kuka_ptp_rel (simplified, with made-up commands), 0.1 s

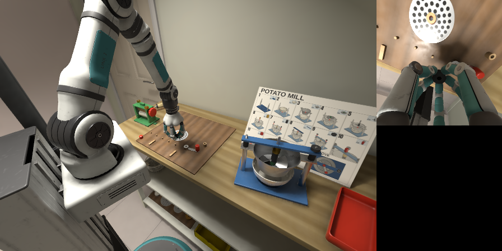R joints -30 32 124 0 24 129, 426 211 1096, 0 0 -100, -16 -99 0, 24, tips 0 -20 145, 19 -6 146, 11 16 146, -12 16 146, -18 -6 146. Torso joints 956. Base. Camera 96 -456 1650, 44 70 -56, 81 -58 -10

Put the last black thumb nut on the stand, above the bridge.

PTP_REL {A1 2.66, A2 -2.01, A3 0.35, A4 0.19, A5 1.64, A6 -5.62}
GRIP(8.7)
SET_thumb({thumb_x 0.0, thumb_y 0.9, thumb_z -0.9})
SET_index({index_x -1.0, index_y 0.0, index_z -1.0})
SET_middle({middle_x -1.0, middle_y -1.0, middle_z -2.0})
SET_ring({ring_x 1.0, ring_y -2.0, ring_z -2.0})
SET_little({little_x 2.1, little_y 0.9, little_z -2.0})
